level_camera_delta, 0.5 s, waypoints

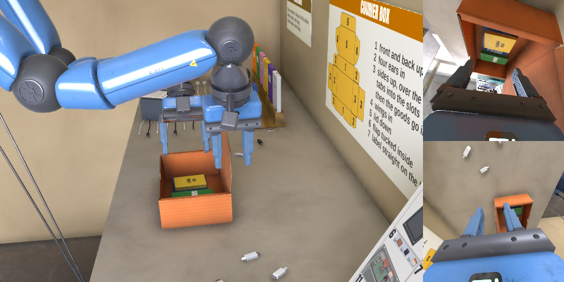R 16 365 761, -2 98 18, -99 0 -11, 44. L -88 447 995, 5 79 -62, 99 4 13, 87. Base. Camera 557, -2 40 92, 100 6 0

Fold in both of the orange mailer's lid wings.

R500500500 L504470579514502500479 B500500500
